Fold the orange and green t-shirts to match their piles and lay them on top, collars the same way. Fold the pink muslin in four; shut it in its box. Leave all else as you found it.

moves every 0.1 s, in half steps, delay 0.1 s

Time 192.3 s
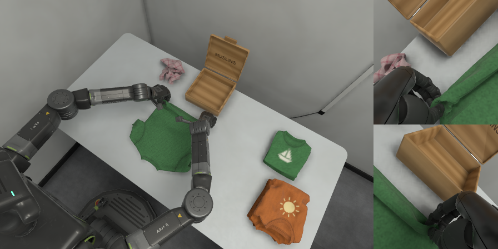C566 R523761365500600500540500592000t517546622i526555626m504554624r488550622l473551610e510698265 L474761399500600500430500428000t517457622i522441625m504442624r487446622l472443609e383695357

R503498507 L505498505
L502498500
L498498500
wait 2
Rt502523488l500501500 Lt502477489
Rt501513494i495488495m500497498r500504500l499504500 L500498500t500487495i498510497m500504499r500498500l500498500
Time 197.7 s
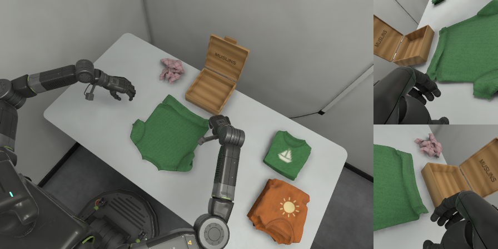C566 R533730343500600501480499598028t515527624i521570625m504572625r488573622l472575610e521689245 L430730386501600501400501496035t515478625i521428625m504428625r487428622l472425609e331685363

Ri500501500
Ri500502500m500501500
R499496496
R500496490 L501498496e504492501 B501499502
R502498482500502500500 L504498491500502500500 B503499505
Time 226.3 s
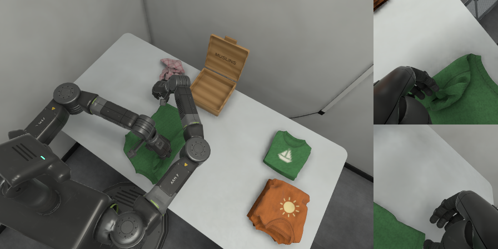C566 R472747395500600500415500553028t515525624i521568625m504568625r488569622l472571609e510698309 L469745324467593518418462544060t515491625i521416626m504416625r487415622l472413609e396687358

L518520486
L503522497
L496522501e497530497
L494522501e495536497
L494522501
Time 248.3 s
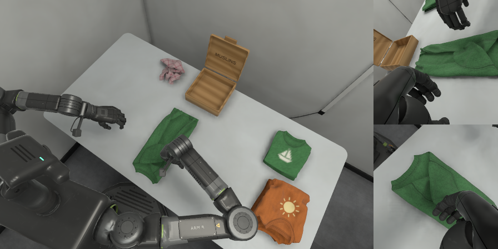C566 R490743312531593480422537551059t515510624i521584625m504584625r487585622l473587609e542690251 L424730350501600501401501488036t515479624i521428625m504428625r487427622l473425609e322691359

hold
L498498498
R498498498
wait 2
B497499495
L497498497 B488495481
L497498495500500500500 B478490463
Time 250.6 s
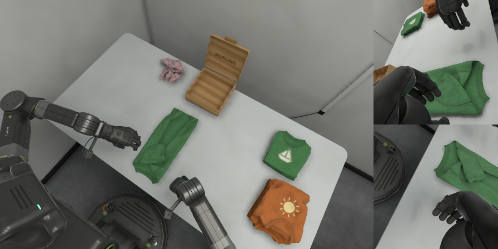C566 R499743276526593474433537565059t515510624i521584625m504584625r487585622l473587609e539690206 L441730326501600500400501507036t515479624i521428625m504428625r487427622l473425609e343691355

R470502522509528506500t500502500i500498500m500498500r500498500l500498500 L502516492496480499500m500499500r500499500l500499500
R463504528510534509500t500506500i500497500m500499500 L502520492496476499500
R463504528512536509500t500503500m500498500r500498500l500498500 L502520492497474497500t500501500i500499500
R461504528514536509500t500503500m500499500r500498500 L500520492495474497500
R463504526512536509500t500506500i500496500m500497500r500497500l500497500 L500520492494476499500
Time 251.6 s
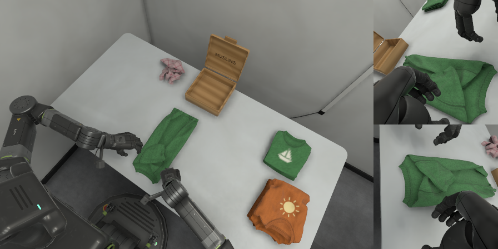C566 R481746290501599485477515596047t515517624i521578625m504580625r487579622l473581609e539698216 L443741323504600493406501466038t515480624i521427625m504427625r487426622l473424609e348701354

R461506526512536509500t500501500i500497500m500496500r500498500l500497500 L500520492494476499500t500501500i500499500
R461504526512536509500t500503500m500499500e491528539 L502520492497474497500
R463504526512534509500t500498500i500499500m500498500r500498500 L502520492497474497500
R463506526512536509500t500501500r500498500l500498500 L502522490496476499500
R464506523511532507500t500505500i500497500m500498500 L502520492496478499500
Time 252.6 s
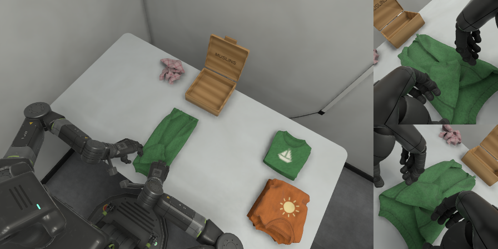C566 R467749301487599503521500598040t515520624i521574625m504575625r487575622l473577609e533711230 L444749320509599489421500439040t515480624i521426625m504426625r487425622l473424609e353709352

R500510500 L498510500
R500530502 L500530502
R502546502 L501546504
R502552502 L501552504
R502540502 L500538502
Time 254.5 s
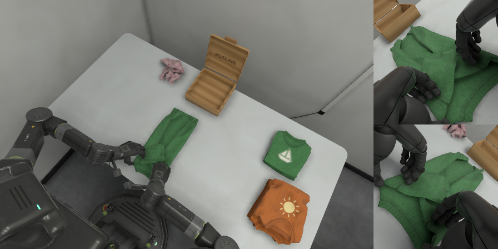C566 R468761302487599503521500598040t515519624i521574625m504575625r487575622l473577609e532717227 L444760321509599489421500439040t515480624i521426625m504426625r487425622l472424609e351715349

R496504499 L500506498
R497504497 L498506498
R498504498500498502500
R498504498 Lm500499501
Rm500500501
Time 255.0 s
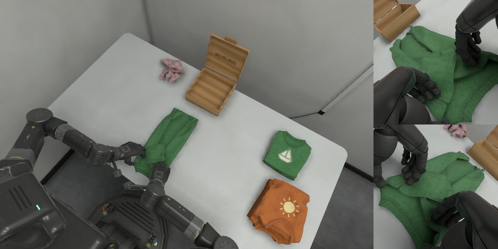C566 R468761302486599503521500598040t515519624i521574625m504574625r487575622l473577609e532717227 L445761321509599490421501439039t515480624i521426625m504426625r487425622l472424609e351716349

L498504498m500499501
R498504498 Lm500498501
hold
Rm500501501 Lr500499500
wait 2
Rt500501500i500499500m500499501r500499500l500499500 Lt500498500i500502500m500500501r500502500
Rt500502500r500494500l500494500 Lt500496500r500506500l500505500
Rt501510499i500495500m500498500 Lt500489498i500506499m500502500l500506500
R498506498t501517497i500491499m500496499 Lt501484497i500508499m500504500r500505500
Rt502519496i500490498m500495499r500497500l500498500 L498506498t501486497i500508499m500504500r500503500l500503500
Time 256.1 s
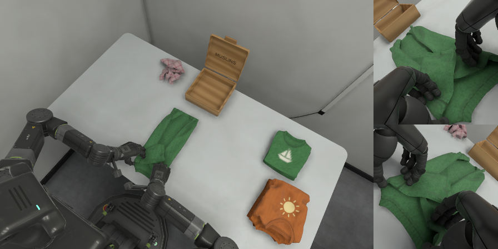C566 R468761302486599504520499598032t515525624i521571625m504572625r487570622l473571609e532717227 L445761321509599490421501439030t515474624i521430625m504427625r487430622l472428610e351716349

R498504498t501517495i499490497m500493499r500496500l500497500 Lt501488497i500508499m500506500r500503500l500503500
Rt501510497i499493498r500495500l500495500 Lt500491498i500507499m500506500r500504500l500504500
Rt500504499m500495500r500495500l500495500 Lt500494499r500504500l500504500
R498504498t500502500i500497500m500496500r500496500l500496500 Lt500496499i500504499m500504500r500504500l500505500
Rt500503500i500497500l500497500 Lt500496499i500504499m500504500r500504500l500504500
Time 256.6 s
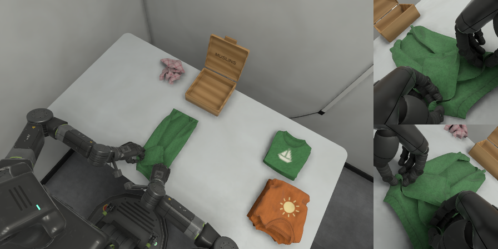C566 R468762302486599503520500598003t517543619i520560623m504564623r488564621l473566609e531717227 L445762321509599490421501439007t517459621i521440624m504434624r487436622l472433610e351716349

Rt500502500m500497500r500497500l500497500 Lt500498499i500503499l500504500
Rt500500501i500498500m500498501l500497500 Lt499500501i500501500
R498506498i500497500r500497501l500497500 Lr500502500
Rt500502500i500496500m500498501 Lt500494498i499504499m500503500
Rt500504499i500495499m500498500r500498501l500498500 Lt500491497i499506499m500504500r500502500l500501500
R499504496t501510496i500492498m500496500r500498500l500498500 L498506500t501484493i499510497m500506499l500502500
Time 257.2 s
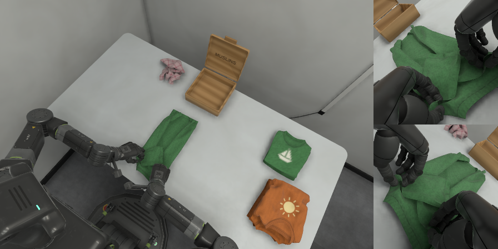C566 R468762302486599504520499598001t517543621i520558624m504559623r488558622l473561609e531717227 L445762321509599490421501439004t517458621i520442624m504438624r487440622l472438610e351716349

Rt501512495i500491497m500496499r500498500l500498500 Lt501483492i500511496m500507498r500502500
Rt502518491i500487495m500494498l500498500 Lt502481491i500512495m500507498r500502500l500502500
R500506498t502519491r500498500l500498500 L497504497t502480490i500513495m500507498
Rt502520491i499486495m500495499 Lr500502500
Rt501520490l500498500 Lm500507498l500501500
Ri499484494m500495499r500499501 L496506499i498514495
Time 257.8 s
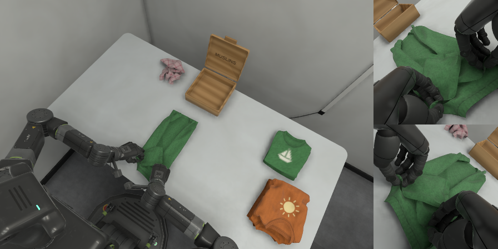C566 R467762302486599503520500598000t517545621i521559625m504556623r488555621l473557609e531717227 L445762321509599490421501439000t517456620i522442624m504440624r487443622l472441610e351716349

Rt502521490m500494499r500498501l499498500 L496506499500498502500t502480491m501508498l500501500
Lr500501500
Rt502521489i498483493m501494498l500498500 Lt502480490i500515494l500502500
Rt502522489i498482493m501494498r500499500 Lt503479490i500516494m500509498r500502500
Lm500509497
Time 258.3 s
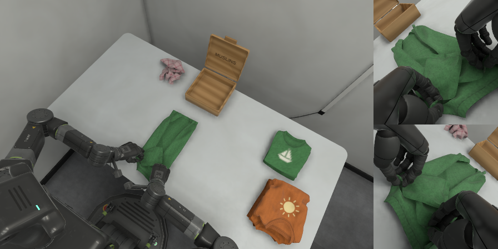C566 R468762302486599503520499598000t517545621i521558625m505555624r488552622l473554609e531717227 L445762321509599490421501438000t517456621i521442625m504440625r487445622l472444610e351716349

Rl500499500
Rm500494498r500499500 Lt502478489i499517493m500509497r500501500l501501500
Rm500493497
R501502496498502500500 L496502499498500502500
R503492497 L496492501r500501500l500501500
R506482501498502502500 L497482505497500503500m501510497
R510472509t502523488i499481492l500499500 L503472513i498518493
R512466517500502500500 L510468519t502478489m501509496r500501500l500501500
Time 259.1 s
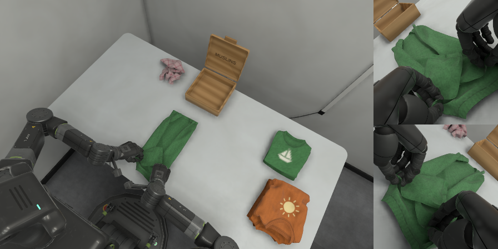C566 R468759303486599502521501598000t517545622i521558625m504554624r488551622l473554609e532715227 L445759321508599488421499439000t517455621i522442625m504442625r487447622l473445610e351714350

R512466519 L512468519
R513466524 L515468524500502498500i498518493m501509496
R521466534502500498500 L521466534t502477488r500501500
R527466543504500499500 L527464545503500497500l500501500
R530466548504500499500 L528464547503500497500e510474510
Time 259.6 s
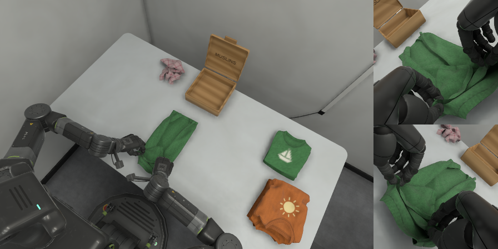C566 R473751310487599503522500598000t517545621i522558625m504554624r488551622l473553609e533711231 L449751329508599489421500439000t517455622i522442626m504443625r487448622l472446610e353709352

R532468548504500499500 L530470550503500495500i498519492e510476510
R535476555506500499500e504480517 L535478555503500495500m500509496
R538486560506500499500 L538486560503500497500
R539486562506500499500 L539486564503500497500
R540490560504500499500 L537492562503498495500m501509496
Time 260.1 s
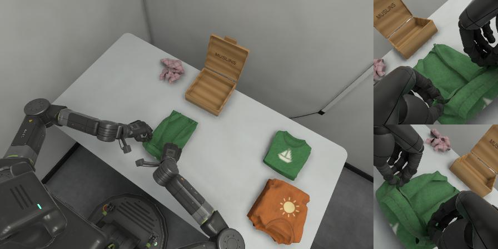C566 R483745325487599508522495597000t517545621i522558625m504554624r488551622l473553609e534707236 L459745344511599491421504439000t516456622i522442626m503443625r487448622l472447610e357704354

R538500558504500499500 L536500559t503476488
R535510555504500499500r500499500 L535510555503500497500
R533514553 L533514555r500501500
R532516550 L530516550502500498500e525500499
R526520541502500498500 L524520540m501510496l500501500e521502499
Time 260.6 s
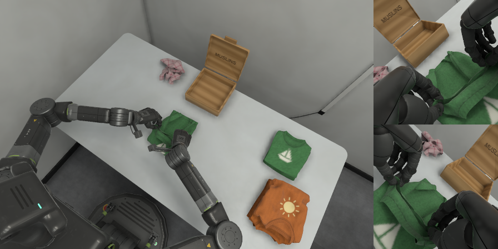C566 R492747340488599510521493597000t517545621i522558625m504554624r488551622l473553609e532708242 L468747359514599492421506439000t517455622i522442626m504443625r487449622l472447610e363705354

R520522531 L520522531e519506498
R519526527 L517526526
R515520524 L515520524t502476487
R508510512 L508510512
hold
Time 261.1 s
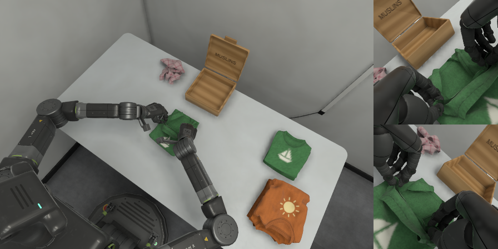C566 R498753348488599511521492597000t517545621i522558625m504554624r488551622l473553609e530709246 L474753367514599493421507439000t517455622i522442626m505443626r487449622l472448610e368707354

L498498498
hold
hold
hold
R509498512 L509496512
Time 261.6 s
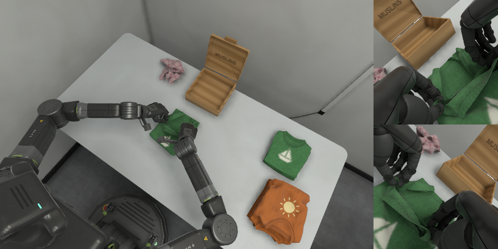C566 R498753348488599511521492597000t517545621i522558625m504554624r488551622l473553609e530709246 L474753367514599493421507439000t517455622i522442626m505443626r487449622l472448610e368707354

R522496528 L520494527
R528494537e494486525 L527492535
R527496535 L525494532
R522500528 L520500527
R517506522 L515508522
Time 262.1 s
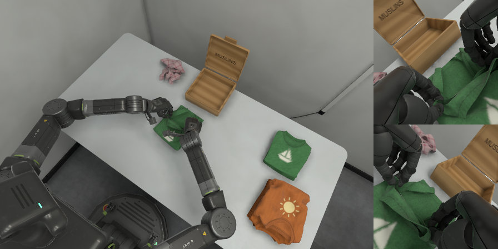C566 R504753356488599510521492597000t517545621i522558625m504554624r488551622l473553609e528707251 L480753375514599493421507439000t517455622i522442626m505443626r487449622l472448610e375706353

R516510518 L514510518
R514510518 L512512517
R510506510 L508508510
hold
hold
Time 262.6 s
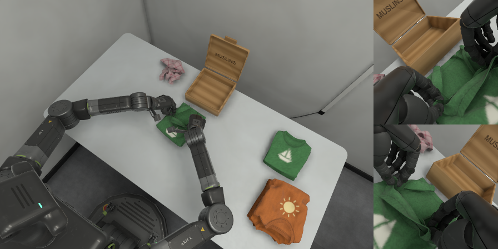C566 R508755360488599511521492597000t517545621i522558625m504554624r488551622l473553609e526708254 L483756379514599493421507439000t517455622i522442626m505443626r487449622l472448610e378707353

hold
hold
R493478494 L495476495
R489456487 L492454490e492476508
R487442485 L490440490e490470510
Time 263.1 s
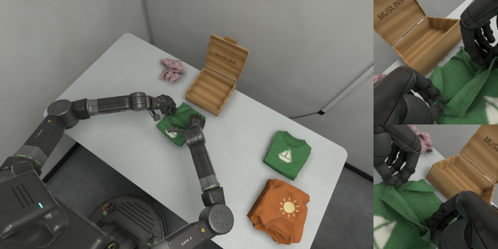C566 R506751359488599511521492597000t517545621i522558625m504554624r488551622l473553609e527707253 L482751378514599493421507439000t517455622i522442626m505443626r487449622l472448610e377704353

R488444483 L491442488e492474508
R487444487 L492444488e492476506
R489442487 L492444490
R491442488 L490444490
R491442488 L490444490
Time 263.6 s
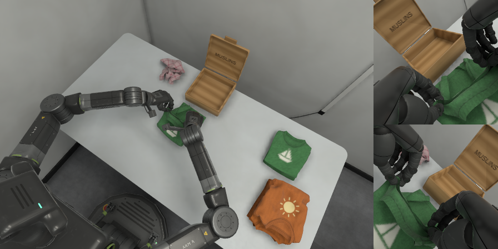C566 R504737355488599511522492597000t517545621i522558625m504554624r488551622l473553609e530701252 L480737375514599493421507439000t517455622i522442626m505443626r487449622l472448610e374698355

R489442487 L492444488
R489446487 L492448490
R494466490 L494466492
hold
hold
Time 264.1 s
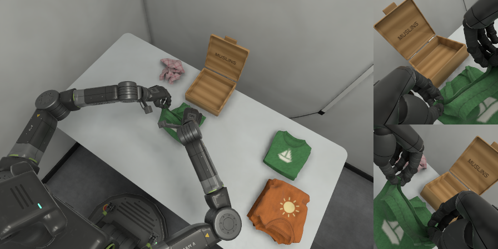C566 R502727353488599511522492597000t517545621i522558625m504554624r488551622l473553609e531697251 L478727373514599493421507439000t517455622i522442626m505443626r487449622l472448610e374694356

R498498500
hold
hold
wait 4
R508510510 L510510510
R517524522e493504513 L521524523
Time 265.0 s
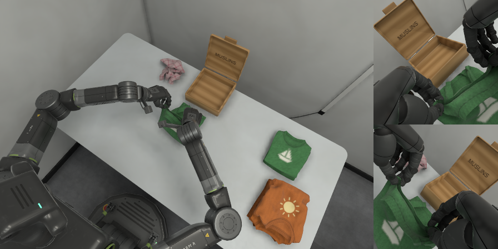C566 R502727353488599511521492597000t517545621i522558625m504554624r488551622l473553609e531697252 L478727374514599493421507439000t517455622i522442626m505443626r487449622l472448610e374694356

R524532530 L526532531
R524530530 L524530528
R521536525 L521534525
R516542520 L517542522e525514491
R516546520 L517546522e525514491
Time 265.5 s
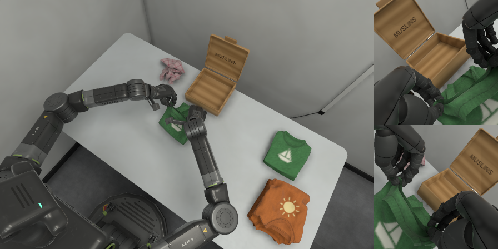C566 R508736361488599510521492597000t517545621i522558625m504554624r488551622l473553609e528700256 L485737381514599493421507439000t517455622i522442626m505443626r487449622l472448610e382698354

R516544520 L515544522
R512544517 L513540515
R508536510 L506536510
R503536505 L503534505
R503534505 L503534505
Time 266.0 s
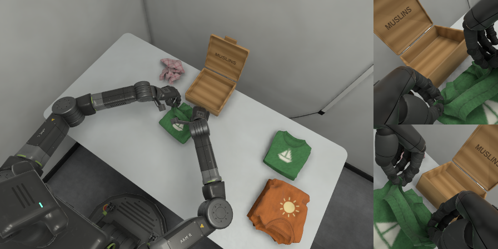C566 R511748365488599511521492597000t516545621i522558625m504554624r488551622l473553609e525705258 L488748386514599493421507439000t517455622i522442626m505443626r487449622l472448610e386702352

R505534505 L505534505
R503532505 L503532505
R502520502 L502518502
hold
hold
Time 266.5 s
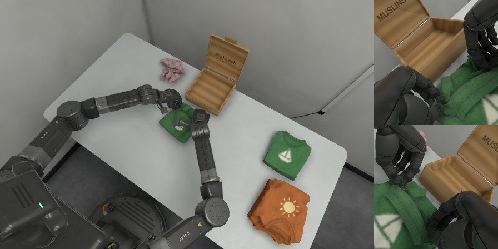C566 R513756366488599511521492597000t516545621i522558625m504554624r488551622l473553609e523708259 L490756387514599493421507439000t517455622i522442626m505443626r487449622l472448610e388705351

hold
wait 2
Rt502521489i498482493m500494497r500501500 Lt502477488
R498496500t501511495i499488496m500498499r500504500l500503500 Lt501487494i499512495m500506497r500497500l500497500
R498494500t499493501i500500499m500506501r500507500l500510500 L498494498t499506501i499500499m500497499r500493500l500493500
Rt499490503i500501500m500505501r500508500l500505500 Lt498509502m500499499r500492500
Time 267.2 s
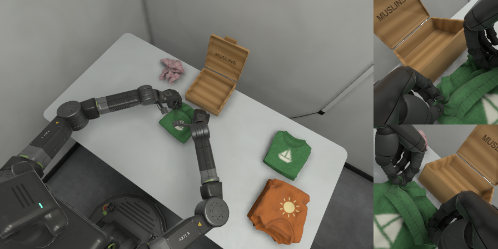C566 R513755367488599511522492597000t516544622i521558625m504556624r488554621l473556609e523708259 L490755387514599493421507439000t517456622i522442626m504442626r487447622l472445609e388705351

R498494498t499483503i500508500m500510501r500508500l498511500 L498494500t498516503i499493500m500493500r501492499l500492500
R498494498t499489502i500504500m500503500l500504500 L498494500t498511502i500496500m499497500r500495500
R498492498t500490500i500507500m500507500r500508500l500508500 Lt499513500i500493500m500493500r500492500l500491500
R498492498t500498500i500501500m500501500r500504500l501503500 L498492498t500502500i500499500m500499500r500496501l500496500
R498492498t500494500i500507500m500507500r500508500l500507500 L498490498t501505500i500494500m500494500r500493500l500492500
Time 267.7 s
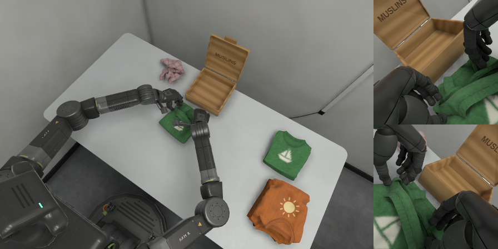C566 R512754366488599511521492597022t515528624i521565625m504565625r488565621l472567609e524708259 L490755387514599493421507439023t514473624i521436625m504435625r487435621l472434610e388705351

R498488500t500498500i500503500m500503500r500503500l500503500 L498488498t501500500i500497500m500498500r500497500l500496500
R498482500t500495500i500506500m500506500r500505500l500506500 L498482500t500504500i500494500m500494500r500494500l500493500
R498476500t500498500i500502500m500502500r500502500l500502500e503484503 L498476500t500501500i500498500m500499500r500498500l500498500
R498472498t500496500i500504500m500504500r500504500l500504500 L498472500t500504500i500496500m500496500r500495500l500496500
R497468497i500502500m500502500 L497468495t500502500i500498500m500498500r500498500l500499500
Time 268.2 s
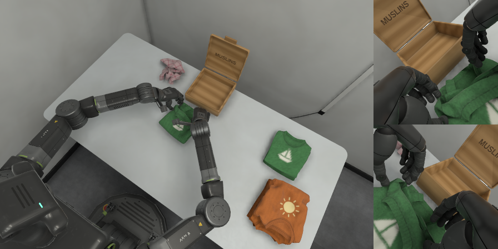C566 R513750366488599511522492597032t515524624i521570625m504571625r488571622l472573609e525705259 L490750387514599493421507439030t515476625i521430625m504430625r487430622l472427610e388703351

R489458487t500496500i500504500m500504500r500504500l500504500 L489458487t500505500i500495500m500495500r500495500l500496500
R482448480 L480450479i500497500r500497500e475476513
R486462482 L483462484
hold
Rt500499500
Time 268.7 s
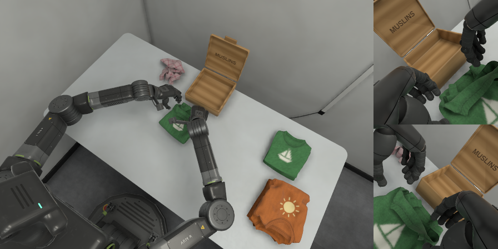C566 R510742363488599511522492597039t515520624i521574625m504575625r488575622l473576609e527702257 L487742384514599494421507439040t515480624i521426625m504426625r487425622l472424610e384699354

hold
R498496500
hold
L497496497
R497496497 L497496497
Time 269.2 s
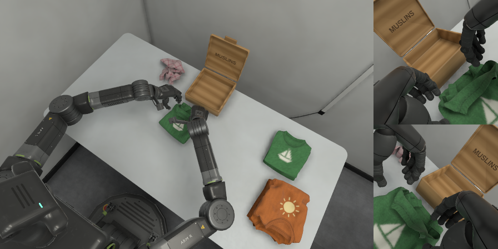C566 R510742364488599511522492597040t515519624i521574625m504575625r488575622l473577609e527702257 L487742384514599493421507439040t515480624i521426625m504425625r487425622l472424610e384699354

hold
L498496498
hold
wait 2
R476504472496510501500t500499500i500501500m500501500r500501500l500501500 L478504472500512502500i500499500l500499500
R451512444491520504500t500498500i500502500m500502500r500502500l500502500 L455512445497522505500t500502500i500498500m500498500r500498500l500498500
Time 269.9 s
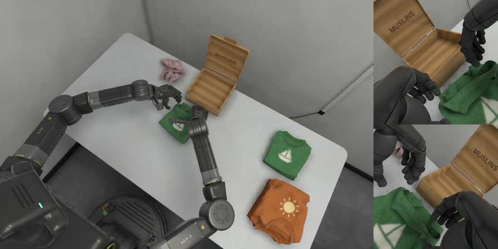C566 R508742362488599510524493597040t515519624i521575625m504575625r488575622l472577609e527702256 L485742382513599493419507441040t515480624i521426625m504425625r487425622l472423610e382699354

R438516430491526504500 L444516432494526509500
R443514436491526504500 L447514435494526509500
R464508459493516503500 L468510460497516505500
L488504483
L499500496
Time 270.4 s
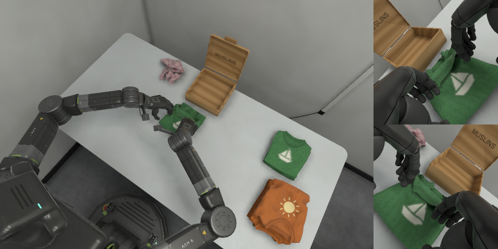C566 R497745349487599506540500592044t515518624i521576625m504577625r488577622l473578609e528705252 L475745370507599488411501455043t515482624i521424625m504424625r487423622l472422610e372701355

hold
hold
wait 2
R498500500
hold
R500500498
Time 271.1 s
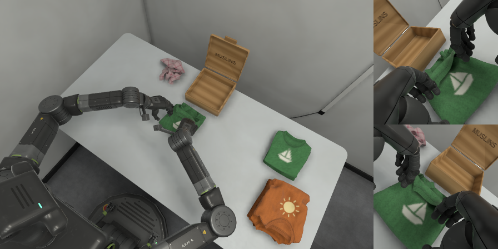C566 R497745350487599506539500592044t515518624i521576625m504577625r488577622l473578609e528705252 L475745370507599488411500455043t515482624i521424625m504424625r487423622l472422610e372701355

Re500492502
hold
hold
R498528498 L498528498
R498554500498500498500 L500554500
